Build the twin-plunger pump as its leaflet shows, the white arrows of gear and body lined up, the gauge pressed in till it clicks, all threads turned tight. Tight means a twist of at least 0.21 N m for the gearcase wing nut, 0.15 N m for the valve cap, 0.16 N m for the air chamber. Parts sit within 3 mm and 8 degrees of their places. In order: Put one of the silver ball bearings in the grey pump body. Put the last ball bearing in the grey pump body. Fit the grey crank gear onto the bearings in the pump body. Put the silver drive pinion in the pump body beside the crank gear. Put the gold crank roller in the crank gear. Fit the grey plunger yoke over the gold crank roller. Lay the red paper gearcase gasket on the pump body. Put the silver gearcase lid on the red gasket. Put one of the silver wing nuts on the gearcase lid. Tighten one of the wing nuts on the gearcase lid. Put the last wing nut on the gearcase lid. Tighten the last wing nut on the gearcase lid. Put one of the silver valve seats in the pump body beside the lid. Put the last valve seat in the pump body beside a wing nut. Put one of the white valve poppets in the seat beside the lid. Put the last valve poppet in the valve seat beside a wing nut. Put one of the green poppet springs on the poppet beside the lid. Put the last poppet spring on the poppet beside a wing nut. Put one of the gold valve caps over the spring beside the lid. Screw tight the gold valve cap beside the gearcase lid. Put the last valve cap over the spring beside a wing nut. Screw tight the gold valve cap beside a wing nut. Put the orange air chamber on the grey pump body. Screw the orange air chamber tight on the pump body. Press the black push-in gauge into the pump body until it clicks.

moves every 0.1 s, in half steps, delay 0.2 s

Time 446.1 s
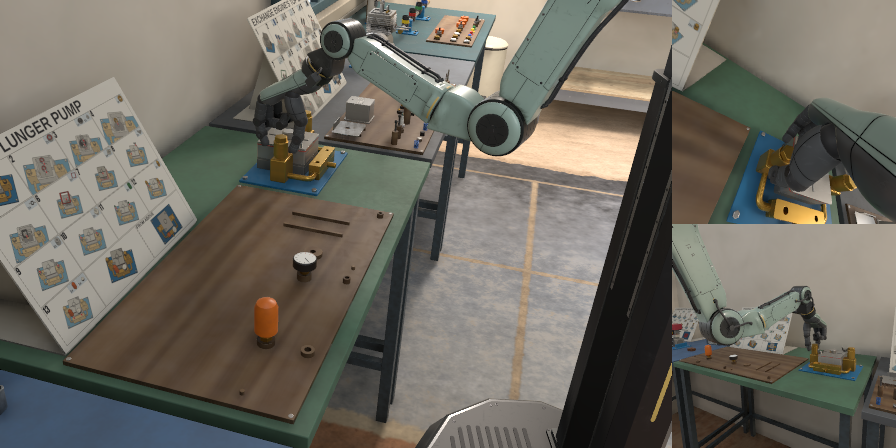C529 R478641593500600500410500544028t520524648i519591650m508552590r487548579e578604539

R500500500
Ri500499500
Rt500504500i500496500
Ri500495500
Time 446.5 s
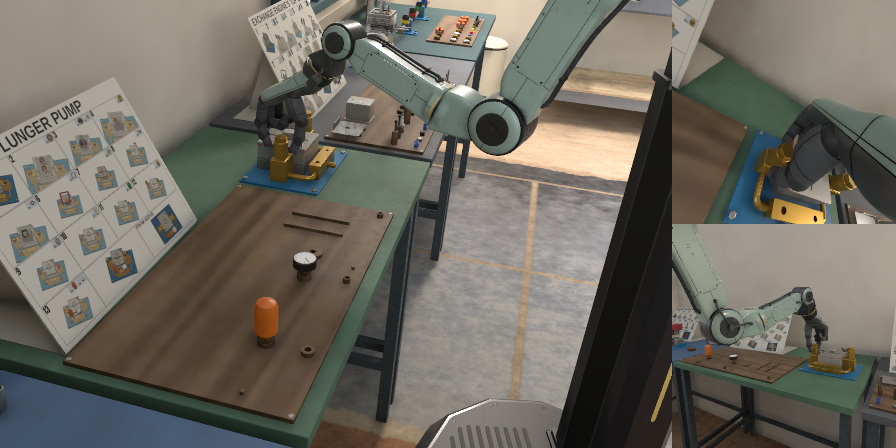C529 R478641594500600500410500544027t520524648i520588650m508552589r487548579e578604539

hold
Rt500503500i501495500
Rt500503500i501495500
Rt500503500i501495500
